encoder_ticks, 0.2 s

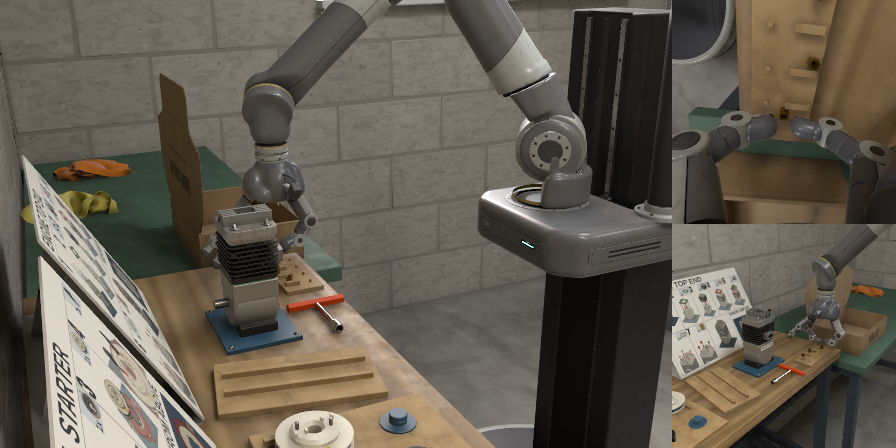R joints 39 26 23 110 -28 55 -27, 531 -173 879, 0 0 -100, 100 6 0, 12, tips 0 -19 158, 30 124 157, 0 17 160, -30 125 157. Torso joints 680. Base. Camera 898 1036 1364, -35 -88 -33, -92 38 -2
2492,2340,2306,3303,1734,2669,1736,12,0,-19,158,30,124,157,0,17,160,-30,125,157,680,0,0,2048

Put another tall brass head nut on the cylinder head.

2490,2346,2303,3308,1734,2653,1744,12,0,-19,158,30,123,158,0,16,160,-30,125,157,680,0,0,2048
